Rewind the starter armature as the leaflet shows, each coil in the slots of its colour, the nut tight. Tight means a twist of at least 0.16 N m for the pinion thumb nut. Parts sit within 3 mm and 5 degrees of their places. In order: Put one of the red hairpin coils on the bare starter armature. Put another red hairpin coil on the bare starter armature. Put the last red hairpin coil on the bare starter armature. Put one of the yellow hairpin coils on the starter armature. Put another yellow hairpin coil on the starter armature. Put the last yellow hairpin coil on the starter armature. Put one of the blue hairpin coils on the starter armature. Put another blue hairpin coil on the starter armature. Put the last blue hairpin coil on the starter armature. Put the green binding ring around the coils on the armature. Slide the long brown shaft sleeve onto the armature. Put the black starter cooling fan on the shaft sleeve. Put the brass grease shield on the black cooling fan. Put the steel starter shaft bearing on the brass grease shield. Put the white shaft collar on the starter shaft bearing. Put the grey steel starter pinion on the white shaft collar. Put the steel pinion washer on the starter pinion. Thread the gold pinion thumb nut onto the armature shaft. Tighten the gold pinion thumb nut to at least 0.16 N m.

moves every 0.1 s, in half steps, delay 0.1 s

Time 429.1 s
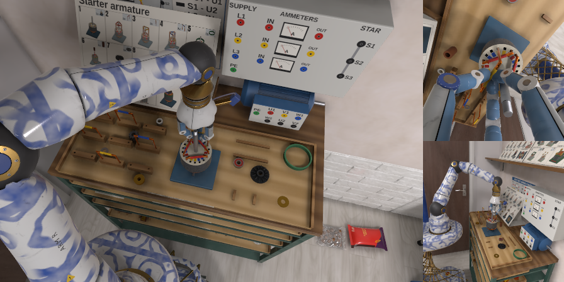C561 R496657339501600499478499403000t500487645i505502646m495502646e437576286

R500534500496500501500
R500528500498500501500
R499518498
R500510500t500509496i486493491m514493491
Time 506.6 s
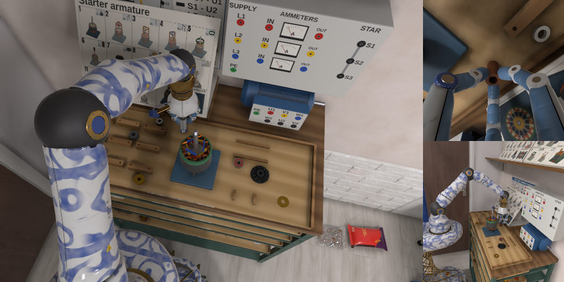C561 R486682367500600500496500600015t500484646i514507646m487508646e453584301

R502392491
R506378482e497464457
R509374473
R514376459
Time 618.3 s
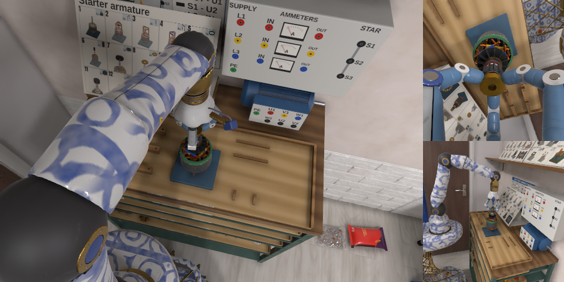C561 R495646335501600500410501457026t500477632i518511632m483510632e465564261

R500498500500582500500
R500498500500606500500
R500498500500612500500t500504498i494497497m505496497
R500498500500612500500t500505497i493497496m506496496
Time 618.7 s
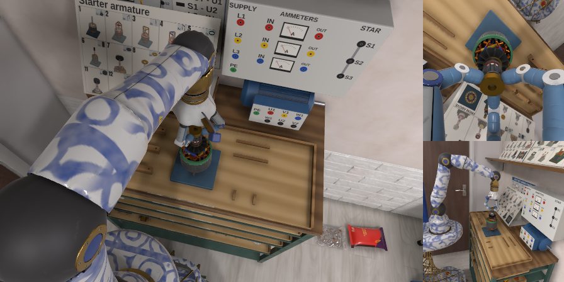C561 R495646335501600500403501523026t500477632i518510632m483510632e465564262

R500498500500612500500
R500498500500612500500i494497496
R500498500500612500500
R500498500500612500500
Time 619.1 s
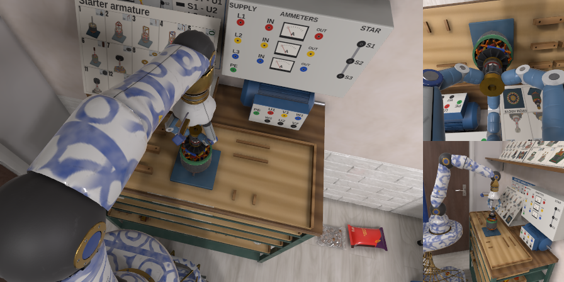C561 R495646335500600500450500587025t500478632i517510632m483510632e465564262

R500498500502610499500
R498498501502610499500
R498498501500612500500
R498498501501612502500
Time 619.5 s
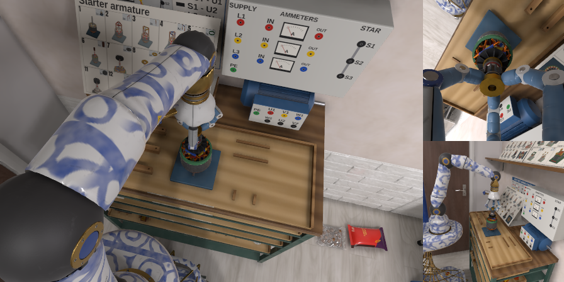C561 R496646335501600500528500596025t500478632i517510632m483510632e464564262

R498498501500612500500
R498498501500612500500
R498498501500612500500
R498498501500612500500
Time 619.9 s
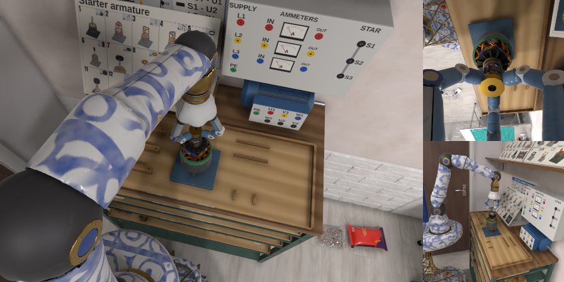C561 R496646335500600500593500537025t500478632i517511632m483511632e464564263

R498498501500610500500
R498498501500610500500
R498498501502612499500
R498498501499612498500
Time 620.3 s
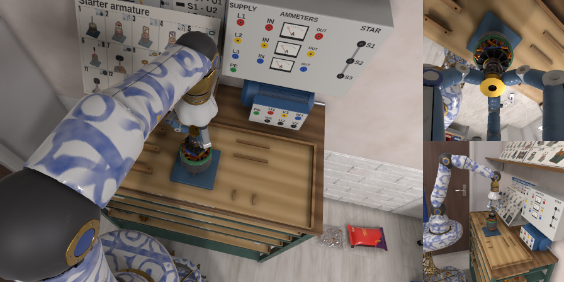C561 R496646335500600500595500468025t500478632i517511632m483511632e463564263

R498498501500610500500
R498498501500610500500
R498498501500612500500
R498498501500612500500
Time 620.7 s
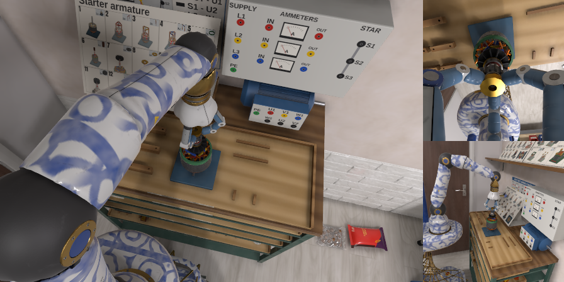C561 R496646335500600500542500409025t500478632i517511632m483511632e462564263

R498498501500606500500t500503498m506494495
R499498502499570498500
R501498502499530498500
hold
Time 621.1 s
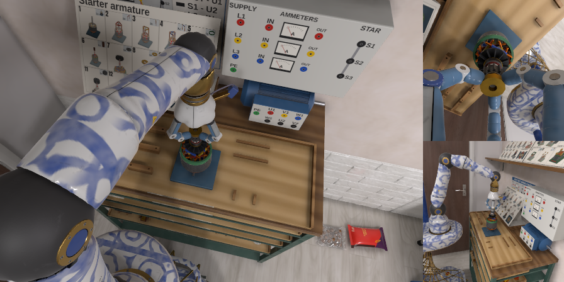C561 R495646334500600500492500400025t500478632i518511632m484511632e462564263

hold
Rt500503499i495498498m505495497
Rt500501500i498499499m502498499
Rt500499500i501500500m499500500
Ri501500500m499501500
Rt500498499i501501499m499501499
Rt500497499i502501499m498501499
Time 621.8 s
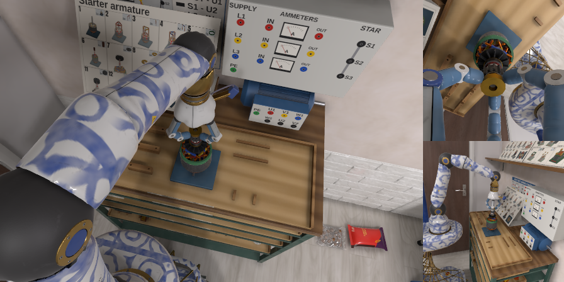C561 R496646335501600500491500400029t500477632i519512633m482512633e462564263

Rt500497500i503501499m498501499
Ri502501500
Rm498500500
Ri501500501m498500501
R500500500500494500500t500500501m498500501
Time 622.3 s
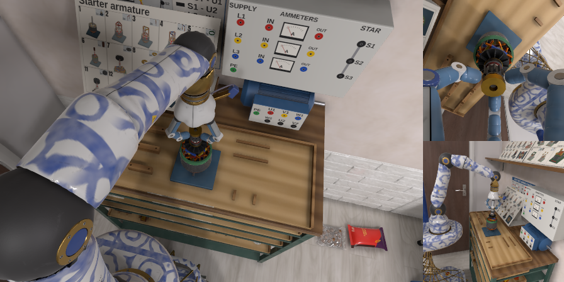C561 R496646335501600500491500400034t500474632i521513632m479513632e462564263

R500500500500458500500
R500500500500418500500
R500500500500394500500
R500498500500388500500
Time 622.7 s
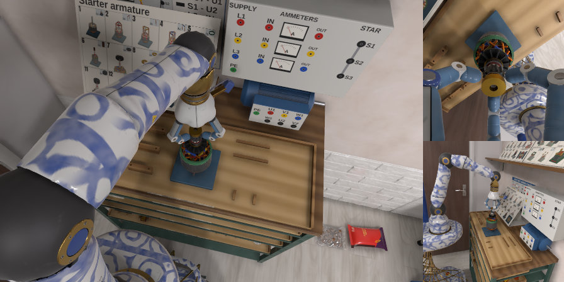C561 R496646335501600500530500405035t500474633i522513633m478513632e462564263

R501498502500388500500
R501500502500388500500
R501500502500390500500
R500500500500390500500
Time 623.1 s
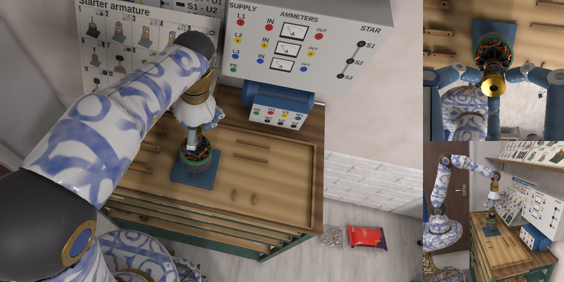C561 R496646335501600501590500456036t500474633i522513633m478513632e463564263

R500500500500388500500
R500500500500388500500
R501500502500388500500
R500498500500388500500
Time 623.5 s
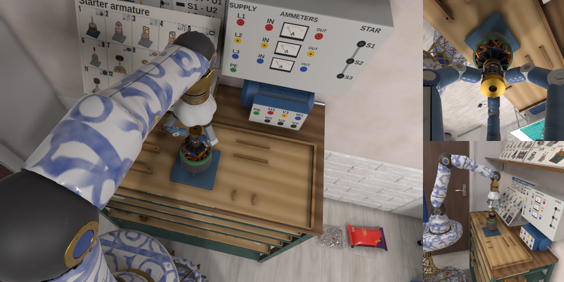C561 R496646335501600501590499544036t500474633i522513633m478513632e463564262

R498498501498388501500
R498500501498390501500
R498500501500390500500
R499500498500388500500
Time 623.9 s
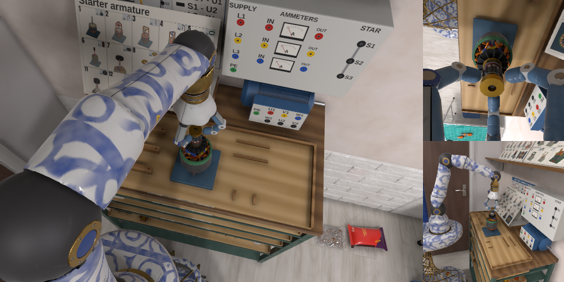C561 R495646335500600500539500592036t500474633i522513633m478513632e464564262

R499500498500388500500
R500500500500390500500
R500500500500390500500
R499498498500388500500
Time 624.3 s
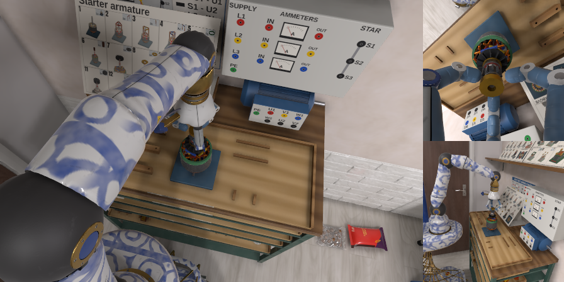C561 R495646335500600501461500592036t500474633i522513633m478513632e464564262

R499500498500388500500
R499500498500388500500
R500500500500388500500
R500500500500388500500t500503500i498499500m502499500
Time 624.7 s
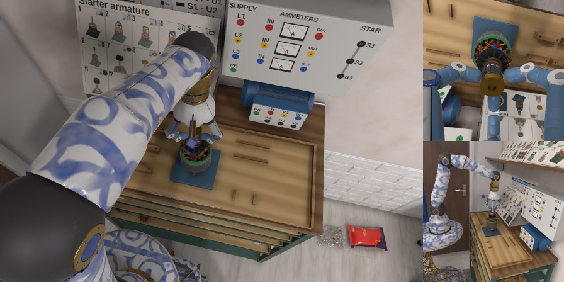C561 R495646335500600500406500535036t500474633i522513633m478513632e465564262

R500500500500388500500t500506500i495497500m504497500
R501498498500394500500
R499498498500430500500t500499500i495497500m504497500
R498500501502472499500t500499499i499500499m501500500
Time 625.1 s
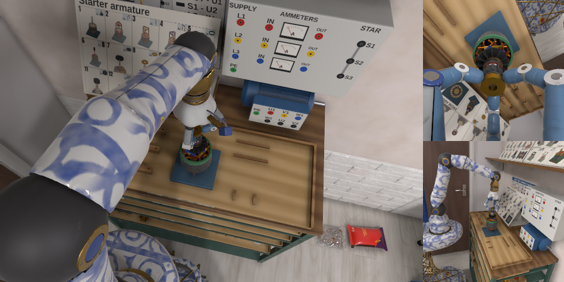C561 R495646335500600500408500460028t500477633i518511633m481511633e465564262

R500500500t500502498i497498498m503499498
R502500499500500500500t500505497i495497496m505498496
Rt500504498m505498497
R500498500500504500500t500504499i494497497m506498497
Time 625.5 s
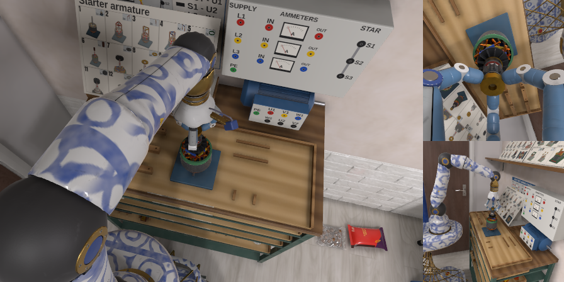C561 R495646335500600501411500455027t500477632i518511632m482510632e465564261

R500498500500540500500m505498498
R500498500500584500500
R498498501500606500500m505497497
R498500501500612500500t500504498i493496497m506496497
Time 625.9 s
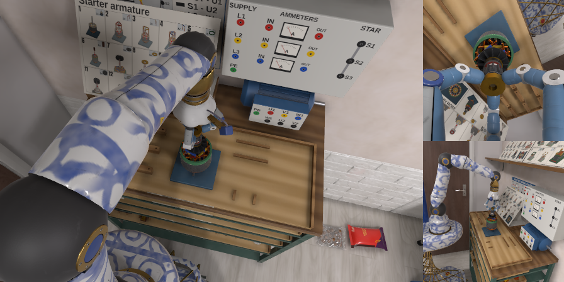C561 R495646335500600501400500492026t500478633i518510633m482510632e465564261

R498500501500612500500t500505497i493496496m507496496
R498500501500612500500i492496495
R500500500500612500500
R498498501500612500500i493496496
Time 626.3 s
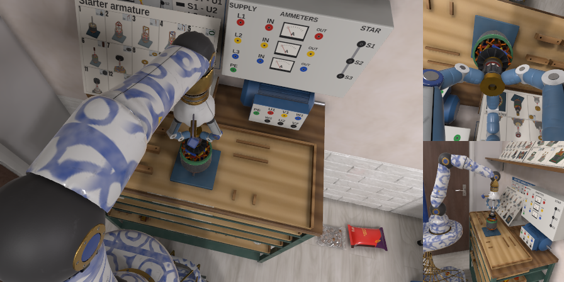C561 R495646335501600501426500567026t500478632i517510632m482510632e464564262

R498498501500612500500
R498500501501612502500
R498500501501612502500
R498498501500612500500
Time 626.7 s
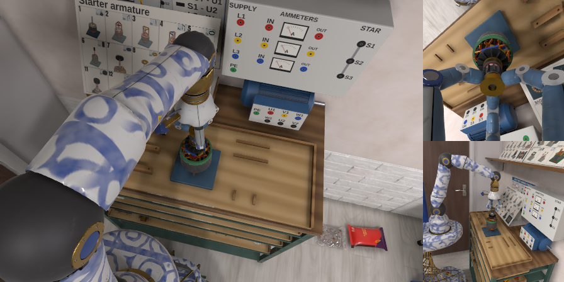C561 R496646335500600501497499600026t500478632i517510632m482509632e464564262

R498498501500612500500
R498498501500612500500
R498500501500612500500
R499500502500612500500
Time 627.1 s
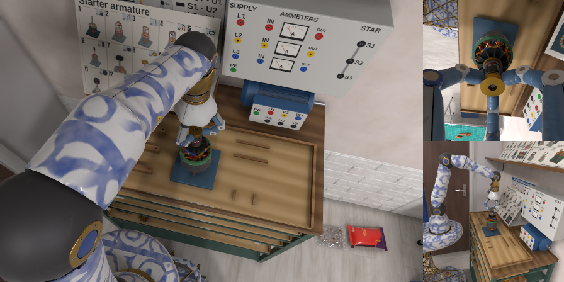C561 R496646335500600500571500571026t500478632i517510632m482510632e464564263

R499498502500612500500
R499498502500610500500
R498500501500612500500
R498498501500612500500
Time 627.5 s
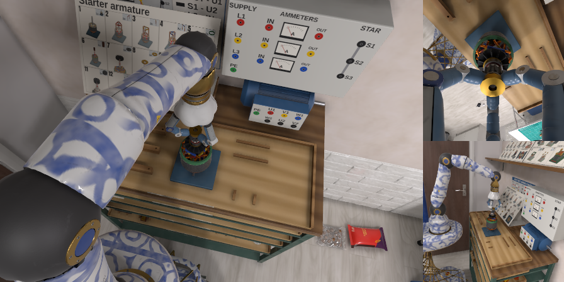C561 R496646335500600500600500498026t500478632i517510632m482510632e463564263

R501498502500612500500e503500497
R499500502499612498500
R500498500499612498500
R498498501500612500500
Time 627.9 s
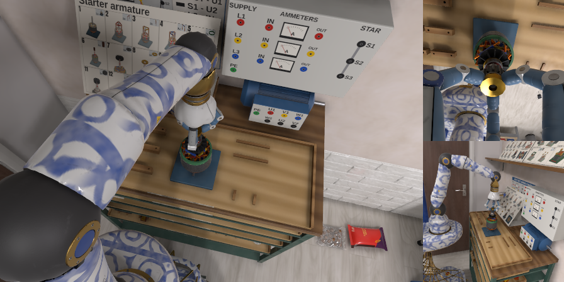C561 R496647335500600500567500426026t500478632i517511632m482510632e463564263

R500500500502612499500
R500500500500608500500
R500498500500572500500
R501498502500530500500
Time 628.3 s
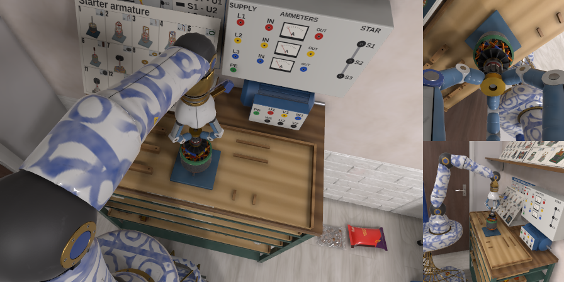C561 R495647335500600500493500400026t500478632i517510633m482510632e463564263

Ri492496495m508497496
Rt500503499i494498497m505498498
Rt500502499i495498498
Rt500501499i498499499m502499499
R500500500t500499500i500499500m500500499
Ri501500500m499500500
Rt500498500i501500500m499500500
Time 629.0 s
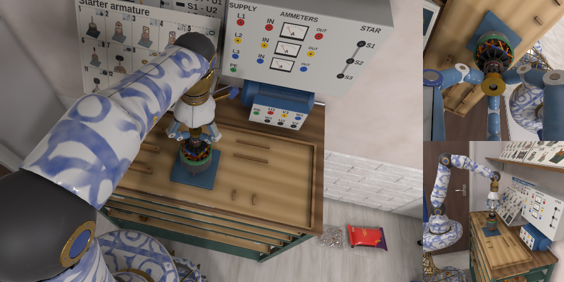C561 R495646335500600501491501400029t500477632i519511633m481511633e462564263

Rt500497500i502501500m498501500
Ri502501499m498501499
hold
Ri502501500m498501500
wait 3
R500500500500494500500
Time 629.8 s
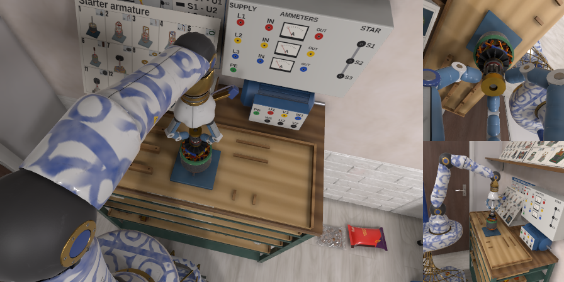C561 R495646335500600501491501400035t500474632i522513633m478513632e462564263

R500500500500458500500
R502500499500418500500
R502498501500394500500
R501498502500388500500
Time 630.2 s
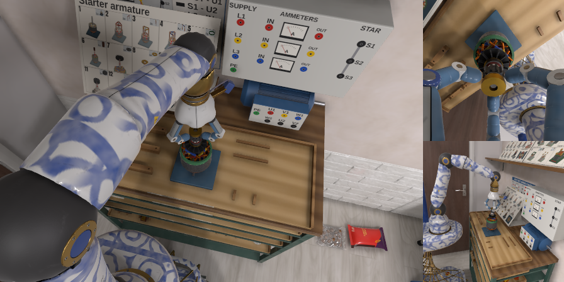C561 R496647335500600500529500404035t500474632i522513633m478512632e463564263

R500500500500388500500
R500500500500388500500
R501500502500388500500
R501500502500388500500
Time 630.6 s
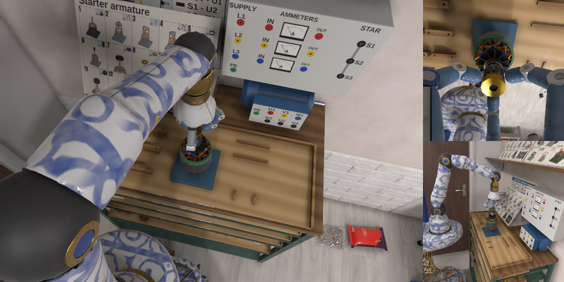C561 R496646335500600500590500456035t500474632i522513633m478512632e463564263

R500500500500388500500
R500498500500388500500
R498498501500388500500
R499500502500388500500
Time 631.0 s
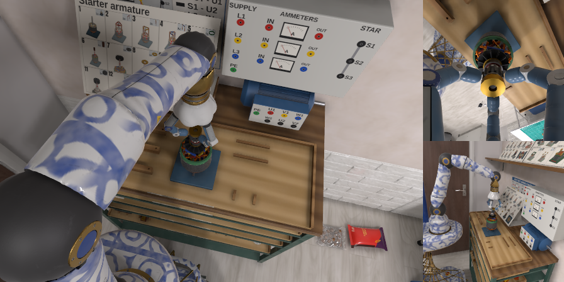C561 R496646335501600500594499535035t500474632i522513633m478512632e464564262

R498500501500388500500
R500500500500388500500
R500500500500388500500
R498500501498388501500
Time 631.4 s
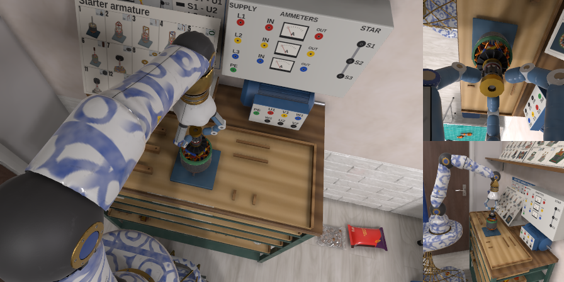C561 R495646335501600501539499592035t500474632i522513633m478512632e464564262

R498500499498388501500
R499500498500390500500
R499500498500390500500
R499500498500388500500
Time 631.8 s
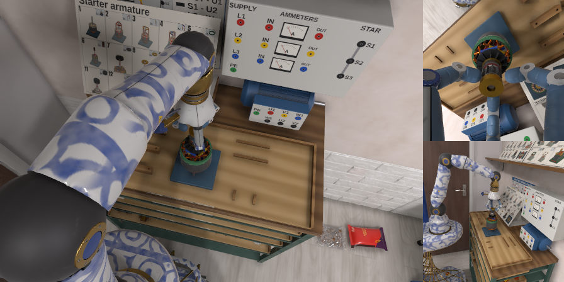C561 R495647335500600501460500592035t500474632i522513633m478512632e465564262

R500500500500386500500
R502498499500388500500
R499498498500388500500
R501500498500390500500t500503500i498498500m502499500
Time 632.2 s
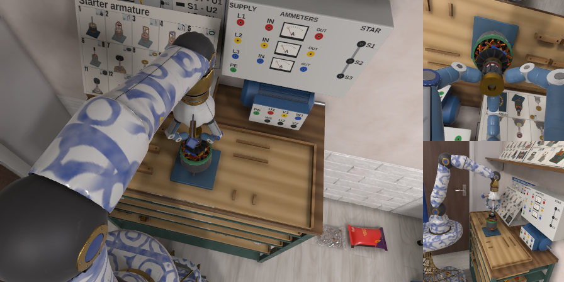C561 R495646335500600500406500533035t500474632i522513633m478512632e465564261

R499500498500388500500t500506500i495497500m504498500
R502500499500394500500m504498500
R500500500500430500500t500499500i495497500m504498500
R498500501500470500500i500500499m502499500
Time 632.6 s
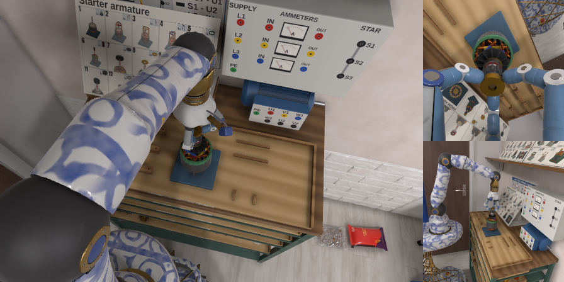C561 R495646335500600500409500459028t500478633i518511633m481511633e466564261

Rt500503498i495496497m504498498
Rt500509496i490494493m508495495
R501500502500506500500t500512494i486491490m512493491
R501498502500538500500t500510494
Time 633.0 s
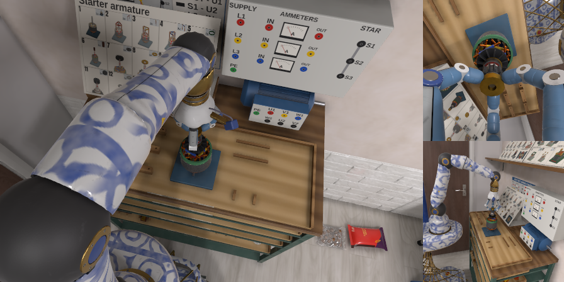C561 R495647335500600500411500454025t500478632i517511633m483510632e466564261

R501498502500576500500m511493493
R500498500500598500500t500509495m509493493
R498498501500602500500m509492493
R498498501500604500500
